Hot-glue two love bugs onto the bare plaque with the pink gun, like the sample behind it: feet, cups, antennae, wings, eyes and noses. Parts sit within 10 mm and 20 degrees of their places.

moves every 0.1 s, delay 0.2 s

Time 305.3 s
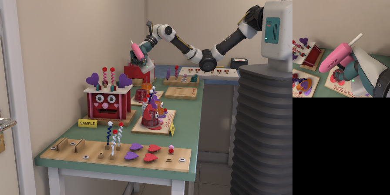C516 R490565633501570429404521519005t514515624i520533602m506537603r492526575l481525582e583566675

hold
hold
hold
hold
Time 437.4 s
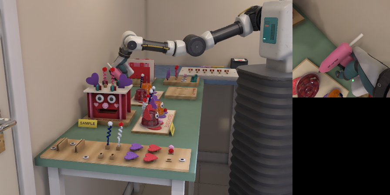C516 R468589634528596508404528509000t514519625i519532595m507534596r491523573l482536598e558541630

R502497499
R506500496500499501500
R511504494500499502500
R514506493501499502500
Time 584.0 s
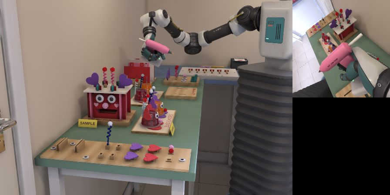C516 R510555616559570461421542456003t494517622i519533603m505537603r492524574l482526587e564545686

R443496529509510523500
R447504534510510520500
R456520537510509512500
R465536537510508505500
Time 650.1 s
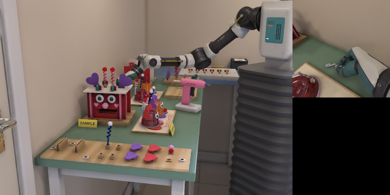C516 R470605639496586449400499505001t516533624i517555625m506544572r490540564l479539558e575565681

Rm500500497r500500497l500500498
Rm500500497r500500497l500500498
R501496499501500501500i501495499m500500497r500501498l500500498
R502486498509496506500
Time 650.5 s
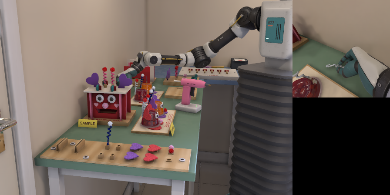C516 R470602639496586449400498505001t515533624i516555625m506544568r490540560l479540555e575563683

R504475495518490514500
R510466491529486524500
R517466486535484532500
R524470482537484537500t501506499r500501499l500501500
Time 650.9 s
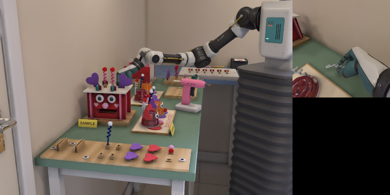C516 R470597638489592462401487496001t515533624i516555625m506544566r490541559l479540554e576563683

R528476481536485538500t501507498i501493497m500501499l500501499
R531484481533486536500t501508498i501492497m500501498r500501498
R533491481529487533500t501509497i501491496m500501498l500501498
R533498482526488529500t501511497i502490496m500500498r499501498
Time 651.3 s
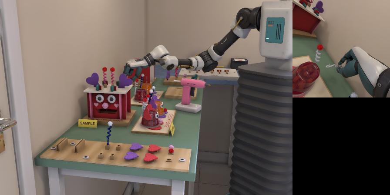C516 R478585633445583503423451459001t515534624i516554625m506545565r490542558l478541553e589572685

R528505485522490524500t501512497i502489496
R522512488519492520500
R517513490513494513500t501512496m500500499r500501499
R514509491
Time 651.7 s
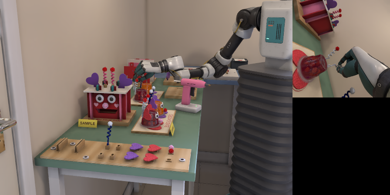C516 R487584629421560515446445437000t515534624i517554625m506545564r490542557l478542552e599577685

R509502494t501510497l500500499
R505500497t501507498i501492497
Rt501508497i501491496
Rt500506498i501493497
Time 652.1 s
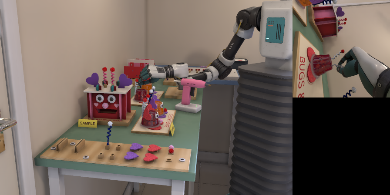C516 R491587626416552516453446430000t515535624i516554625m506545563r490543556l478542551e605579685

Rt500505498i501495498
Rt500504499i500496499m500500501r500499501l501500501
Rm500500502r500499502l501499502
Ri501495499
Rm500499502
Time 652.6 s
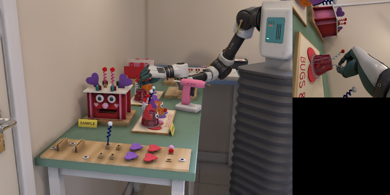C516 R491587626416552516453446430000t516534624i516554625m506545563r490543556l478542551e605579685

hold
hold
hold
hold
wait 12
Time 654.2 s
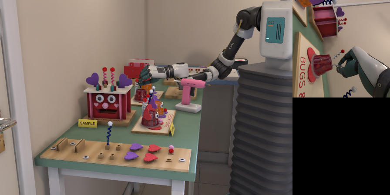C516 R491587626416552516453446430000t515534624i517554625m507544566r490542558l478541552e605579685

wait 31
Rt500504499i500497499m500500501r500500501l500500501
Rr500499502
Rm500500502l501500502
hold
Rr500500501
Rt500503499
Ri501498499m500500501
Rt500502500r500500501l500499501
Ri500499500m500500502
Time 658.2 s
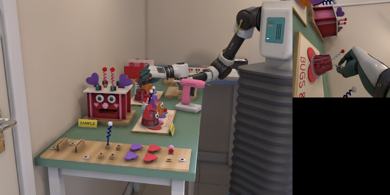C516 R491587626416552516453446430000t515534624i516554625m507544568r490541560l479541555e605579685

Rt500501500r500499502l500499502
Rm500500502
hold
Rr500500501
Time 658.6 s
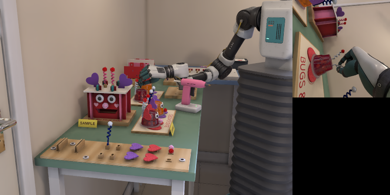C516 R491587626416552516453446430001t515534624i516555626m507544570r490541562l478539556e605579685

Rm500500501
Rl501500501
Rt500501500i500499500
Rt500501500i500499500l500500499
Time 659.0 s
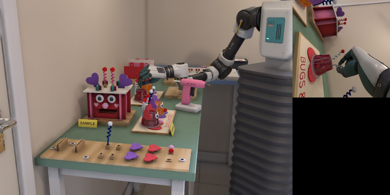C516 R491587626416552516453446430001t515534624i516555626m507544571r490540563l478539557e605579685

Rt500498500i500501500m500500499l499500499
Rt500496500i500504500
Rt500493500i499509500
Rt500495500i499509500m500500502r500500501l501500502
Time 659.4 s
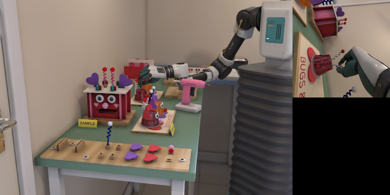C516 R491587626416552516453446430002t515533625i516555626m507544571r490540563l478539557e605579685

Rt500499500r500500502
Rm500500502
Rm500500502l500500501
Rr500500501l500500501
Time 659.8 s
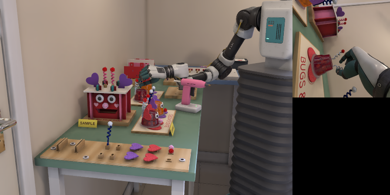C516 R491587626416552516453446430012t515527625i515564626m507544572r490540564l479539558e605579685

hold
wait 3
R501499499
hold
R501499500
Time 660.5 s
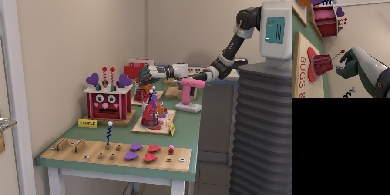C516 R491587626416552516453446430011t515528625i515565626m507544574r490540566l479539559e605579685

hold
hold
hold
hold
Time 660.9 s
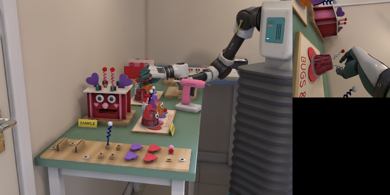C516 R492588627416552516453446430011t515528625i515565626m507544574r490540566l479539559e605579685

R501499499
R502499499
R502499500
hold
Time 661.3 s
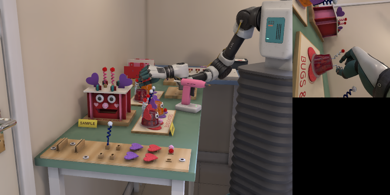C516 R492588627416552516453446430011t515528625i515565626m507544574r490540566l479539559e605579685

R501499500
hold
hold
hold
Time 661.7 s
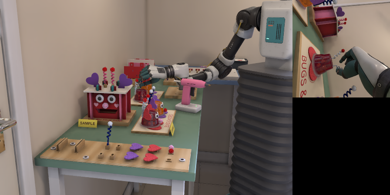C516 R492588627416552516453446430011t515528625i515565626m507544574r490540566l479539559e605579686

hold
hold
hold
hold
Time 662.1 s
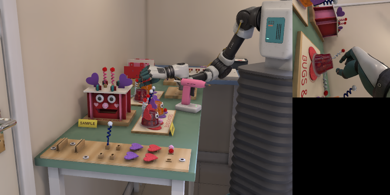C516 R492588627416552516453446430011t515528625i515565626m507544574r490540566l479539559e605578686

hold
R511491498t500499500
R520484496
R524477495499502499500
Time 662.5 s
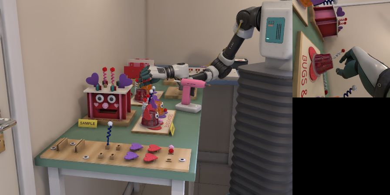C516 R492588627416552516453446430011t515528625i515565626m507544574r490540566l479539559e605578686

R519476497497505498500
R505477501494511495500
R492480505491517491500
R481485506487522486500
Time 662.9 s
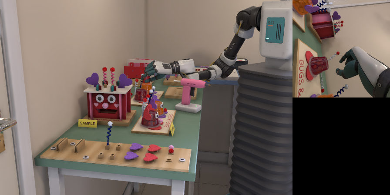C516 R499581626417553517451445432012t515528625i515565626m507544574r490540566l479539559e609579687

R478490507484526482500
R476496509482528481500
R475499512482530481500
R474503515482531482500
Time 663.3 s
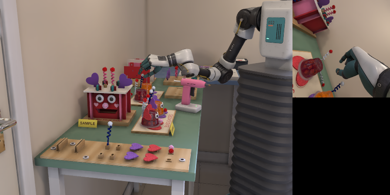C516 R495576629433569527427447457012t515527625i515565626m507544574r490540566l479539559e602584674

R475506516483532482500
R475513515483531482500
R476519513483530481500
R476526513483528482500
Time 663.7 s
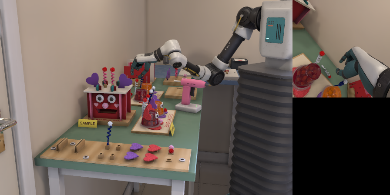C516 R486579635464589528407462501012t515527625i515565626m507544574r490540566l479539559e587582658

R478528514484527483500
R484525513488521488500
R491517510492515492500
R497508505496508496500
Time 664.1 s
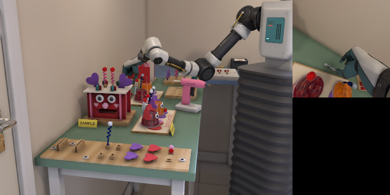C516 R477590640499599512411494545012t515527625i515565626m507544574r490540566l479539559e570571648

hold
R501498500
hold
hold
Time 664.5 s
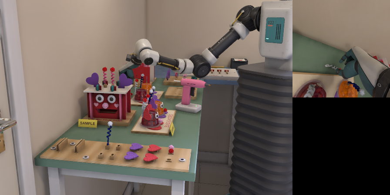C516 R475594641506600507416501554012t515527625i515565626m507544574r490540566l479539559e568569647

hold
hold
R501497500
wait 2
R501498500
hold
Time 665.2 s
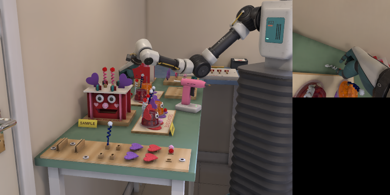C516 R475594641505600507416501554012t515527625i515565626m507544574r490540566l479539559e568569647

hold
R501503501500499501500
R501512503500496501500
R501522504500495501500
R502527504500496500500
R502525502500498500500
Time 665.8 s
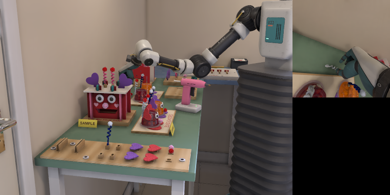C516 R475596642505600507415500552012t515527625i515565626m507544574r490540566l479539559e569570648

R502519501
R502510500500499501500
hold
hold
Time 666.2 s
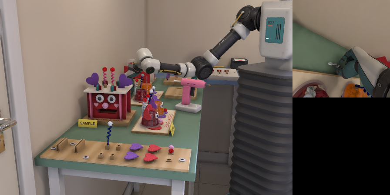C516 R475606643505600507413500549012t515527625i515565626m507544574r490540566l479539559e571572649

hold
Rt500506500i501493500
hold
Rt500506500i501492500
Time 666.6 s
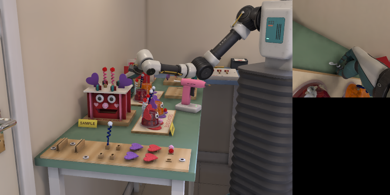C516 R475606643503600507413499549011t515529625i515565626m507544574r490540566l479539559e572573650

Rt500505500
Rt501514495i503482494m500500499r500500499l500500499
Rt502519493i504477491m500500497r500500497l501500497
R502500500t501509497i502488496
